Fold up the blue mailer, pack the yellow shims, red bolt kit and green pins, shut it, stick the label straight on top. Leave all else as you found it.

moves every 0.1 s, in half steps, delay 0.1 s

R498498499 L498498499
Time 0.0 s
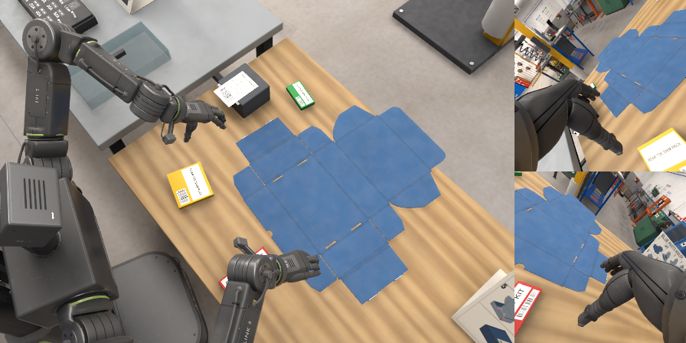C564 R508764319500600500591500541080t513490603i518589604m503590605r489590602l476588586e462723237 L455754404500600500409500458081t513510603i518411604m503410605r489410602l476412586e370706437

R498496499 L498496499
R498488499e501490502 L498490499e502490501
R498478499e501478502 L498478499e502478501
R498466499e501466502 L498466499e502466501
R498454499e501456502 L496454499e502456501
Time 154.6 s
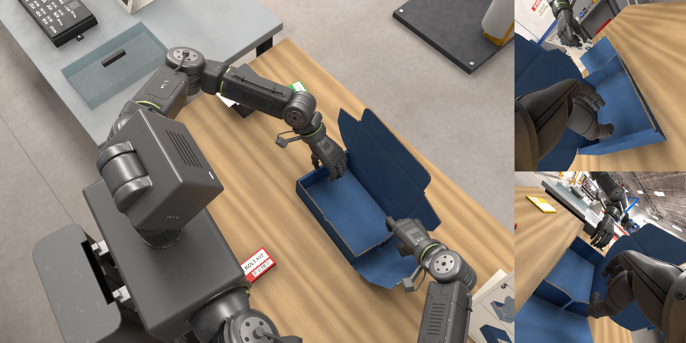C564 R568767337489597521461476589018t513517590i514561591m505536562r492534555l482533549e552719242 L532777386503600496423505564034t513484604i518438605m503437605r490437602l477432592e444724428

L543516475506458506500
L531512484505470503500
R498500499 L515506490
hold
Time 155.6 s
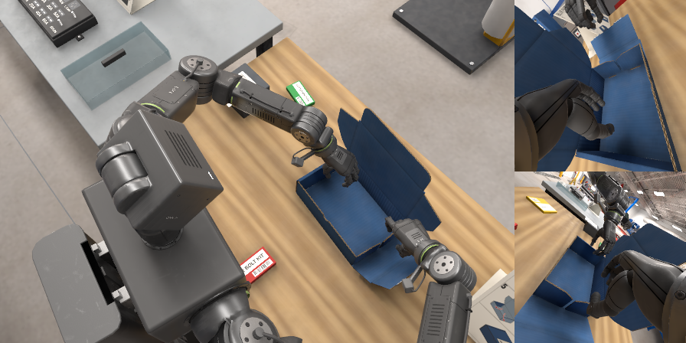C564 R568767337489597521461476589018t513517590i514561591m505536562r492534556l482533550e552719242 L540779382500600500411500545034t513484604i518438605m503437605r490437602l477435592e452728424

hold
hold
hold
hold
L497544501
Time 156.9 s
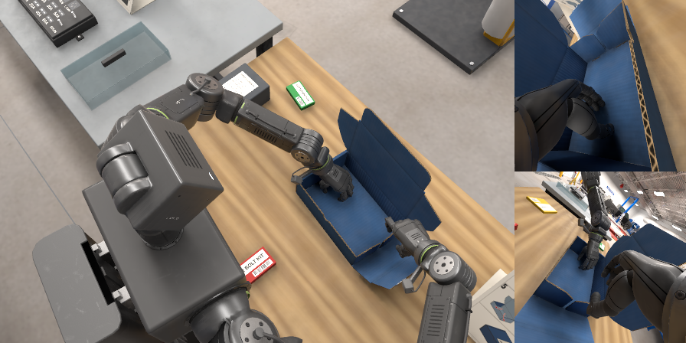C564 R568766337490597521461476589018t513517590i514561591m505536562r492534556l482533550e552719242 L540804382500600500411500545034t513484604i518438605m503438605r490437602l477435592e453737418

Li500499500
Lm500499500
hold
L497510501t499500501m500499501
R497498501 L497516501i500499501
L497520501i500498501
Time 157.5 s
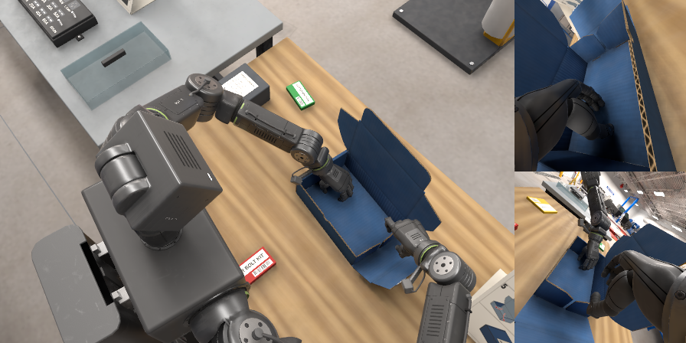C564 R567766337489597521461476589018t513517590i514561591m505536562r492534556l482533550e552719242 L540805382500600500411500545034t513484604i518438605m503438605r490437602l477435592e453737418

L495524501
hold
hold
Li500497501m500498501
hold
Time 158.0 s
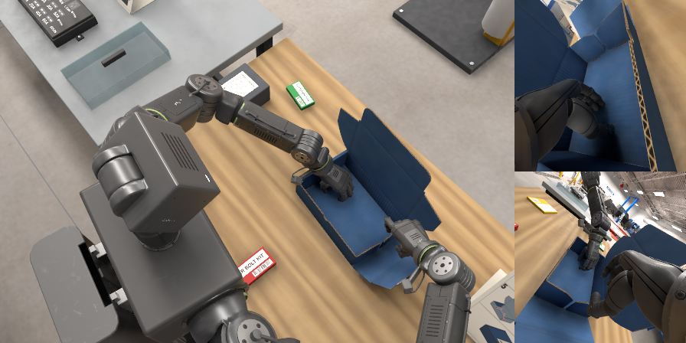C564 R567766337490597521461476589018t513517590i514561591m505536562r492534556l482533550e552720242 L540804382500600500411500545033t513484605i518439605m503438605r490437602l477435592e454737418

Li500496501m500497501
Lt499499500
hold
Rt501498503i500503504m500500503r500500501
Rt501491510i500512511m499504519r500498510l501498505 Li499495500
Rt500481513i501522513m498524537r498510534l501500521 Lm500496500
Rt501476510i503524508m498544538r497538545l497519538
Rt500481504i504515502m498545524r497552536l492548533
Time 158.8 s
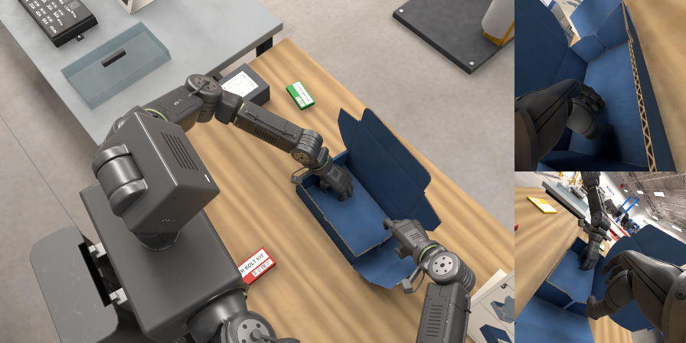C564 R567766337490597521461476589035t514509600i513573603m504540582r492532568l483531557e552720242 L540805382500600500411500545034t513484604i517438605m503438605r490437602l477435592e454737418

Rt499489499i503506499m500529508r499544515l493550517 Li500495501
Rt498496499m500516500r501525500l497537499 L496524502m501498501
Rr501511498l500516494
Rl501507496 L496526502
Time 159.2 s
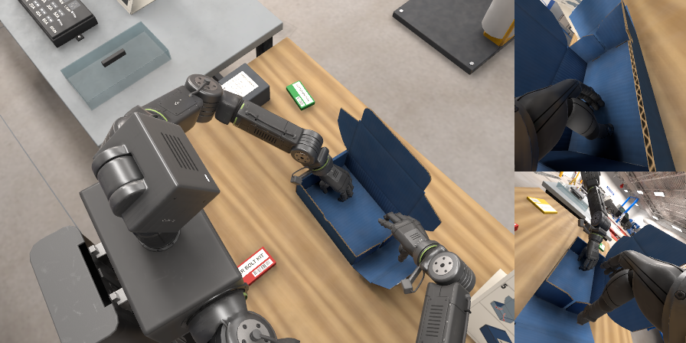C564 R567766337490597521461476589080t514490603i517587605m503585606r489584604l476581589e552720242 L539805382500600500411500545034t512484604i517438605m503436605r490437602l477435592e454737418

Rl500503498 Li500495501m500499501
R502502485502502501500t500504501i500498500m500495500r500496500l500496502
R506506443503506502500t500510501i500492500m500489500r500490500l500495503 Lt499500500
R511510401508510502500t500512501i501491500m500488500r500489500l500495502 Li500494501m500499501
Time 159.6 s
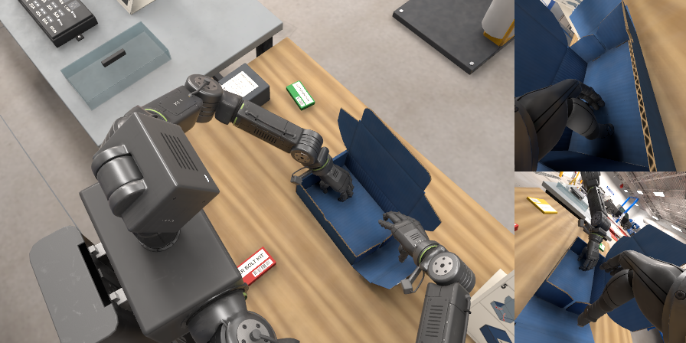C564 R567766336490597522461476589080t513490603i517585606m503588605r490589602l477584588e552720242 L540805382500600500411500545034t513484604i518438605m504436605r490437602l477435592e454737418

R512512376510512503500t500506500m500495500r500490500l500496502 Lm500500501
R516520369511514505500t500505500i500500499m500495500r500496500l500498501
R529538379514516504500t500503500m500499500r500497500l500498501e454476425 L495528501i500493501m499499501
R538560395514516504500t500515500i500495500m500495500
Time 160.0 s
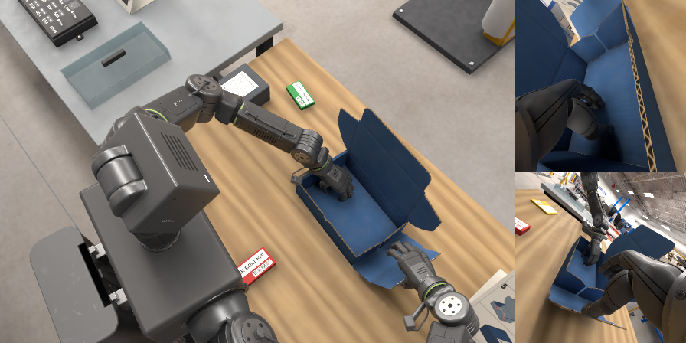C564 R569768317490595528467470590064t513500604i518576606m503578605r490576602l477578591e545717226 L540805382500600500411500545034t513485604i517439605m504437605r490437602l477435592e454737418

R545582415511512505500t500502500i501500500m500499500 Lm499499501
R535594442507508504500t500512500i500494500m500496500 Lt499499501i501492501
R511590486t500495500i500501500m501500500 Lm500500501
R485564524
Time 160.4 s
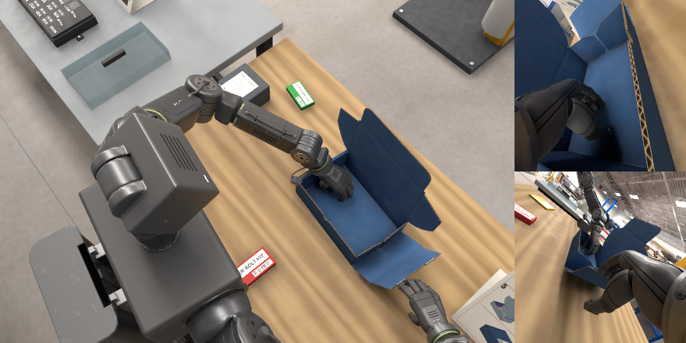C564 R575780302490593536475463589053t513508605i518574606m503574605r490575602l477577591e540718221 L540805382501600500411500545034t512485604i517439605m503437605r490437602l477435592e454737418

R471518548498498499500m500501500 Li501492501
R466476556498496499500 Lt500498500
R466454559498494499500
R465450561500492500500e515482507 Li501491501
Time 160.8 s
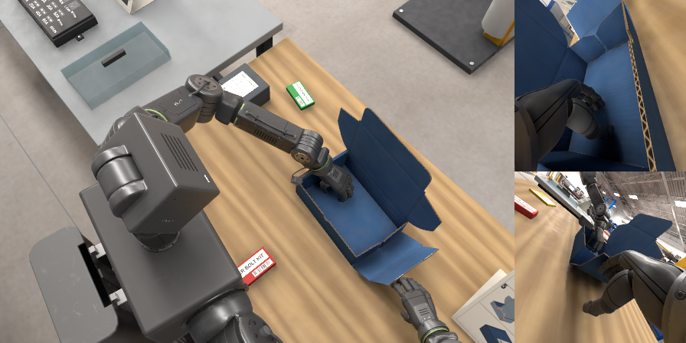C564 R572786307489593536475462589057t513505605i518574606m503574605r490575602l477577591e540722223 L540804382500600500411500545034t512484605i518438605m503437605r490437602l477435592e454737418

R462454566500492500500
R460462569500490500500
R460474574500488500500
R460486574502484501500 Lm499500501
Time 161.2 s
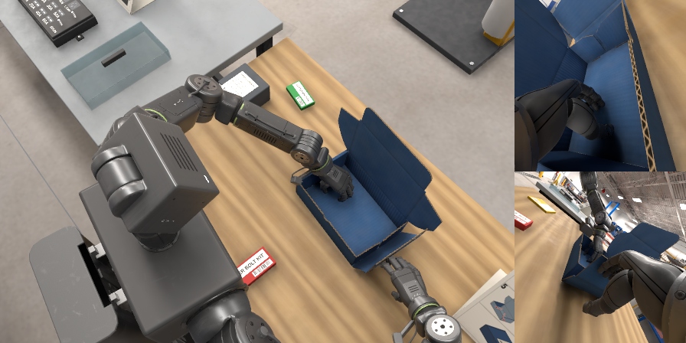C564 R565778317488593535470463588057t513505605i518575606m503574605r490575602l477577591e543720225 L540804382500600500411500545035t512484604i518438605m504437605r490437602l477435592e454737418

R462500575502480501500 L496528502i501491501
R464516571500478500500
R469536566500476500500
R476544555500480500500 Lm500501501
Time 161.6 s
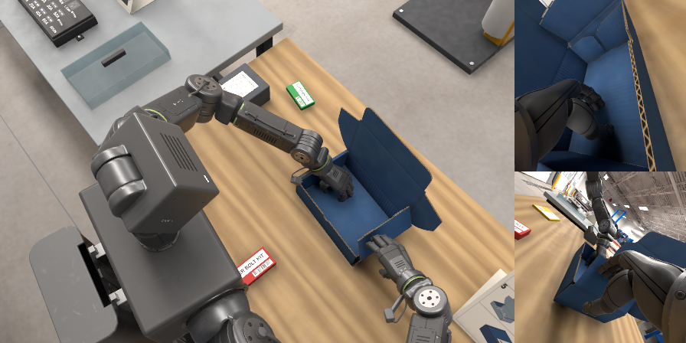C564 R558777329484593534461463584057t513505605i518574606m503574605r490575602l477577591e546724233 L540804382500600500411500545034t512484604i518438605m503437605r490437602l477435592e454737418

R485532536500486500500 Li501490501
R494518517i500501499
Lt500497501
Ri500503499
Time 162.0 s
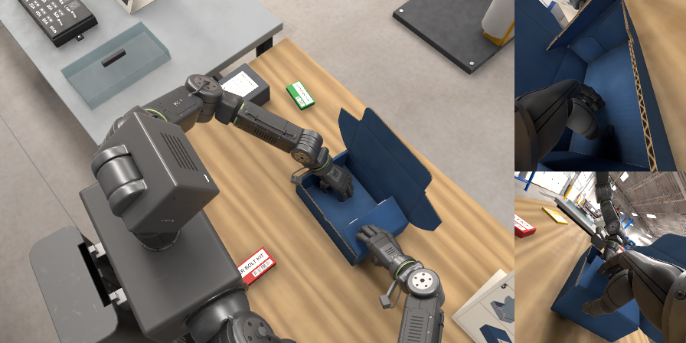C564 R555782336481593533453462580056t513505605i518573605m503574605r490575602l477577591e547729241 L540804382500600500411500545035t513485604i518438605m503437605r490437602l477435592e454737418

Ri500502500
R501504503i500500501
R499524506496498500500e504502512 Lt499497500i500492500
R496548514490496497500m501501501e505510526
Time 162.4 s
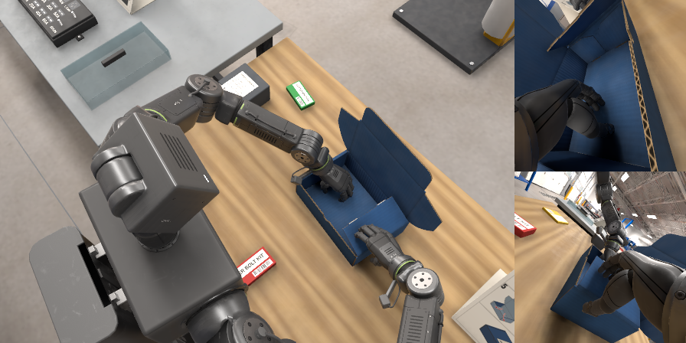C564 R555782336481593533453462580058t513504605i518576605m503574605r490575602l477577591e547729241 L540804382500600500411500545035t513484605i518436606m503437606r490437602l477435592e454737418

R497564512481494489500e509508536
R501564505471494482500e513498536 Lt499497499i500495500
R507558497464496478500e518488532 Li500497500
R511550493463496475500m500499500e519484530 Li500498500
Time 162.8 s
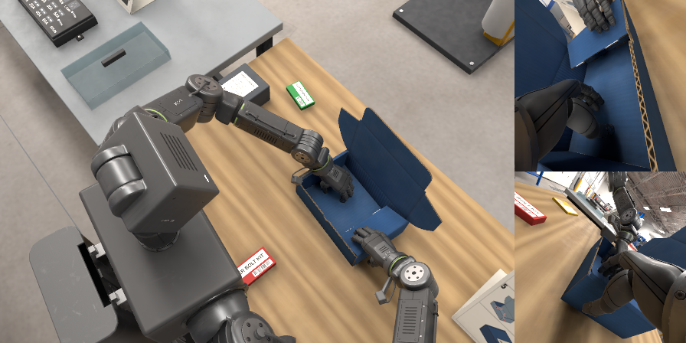C564 R554792337486597521448475582058t513504605i518575606m504576606r490575602l477577591e548730246 L540804382500600500411500545037t513485605i518433606m503438605r490437602l477435592e454737418

R511536493472496481500e516486524
R507520497484498488500 Lt500495500i499500500m500501500
Rm499498500 Lt501490499i499504500m500502500
Ri500498500 Lt501484497i499508499m500504499
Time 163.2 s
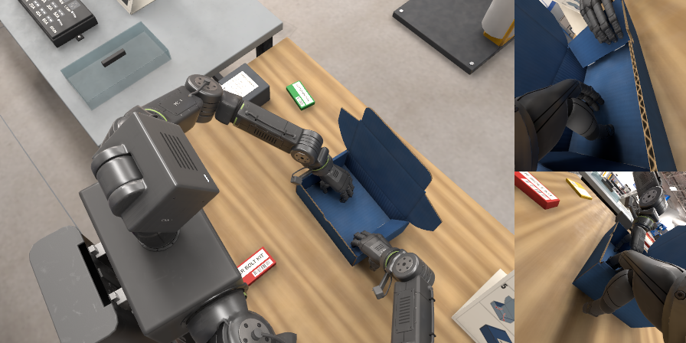C564 R556798336495600507445492583058t513504605i518576606m504576606r490575602l477577591e551728251 L540805382501600500411500545037t513485604i518433605m503438605r490437602l477435592e454737418

Lt501481496i499510499m500505499
Lm500504499
Rt500504500i500501500m500500499r500496500l500496501 Lt501484497i500510499
R500502504498500499500l500495501 Lt500511502i500503501m500496501l500501500
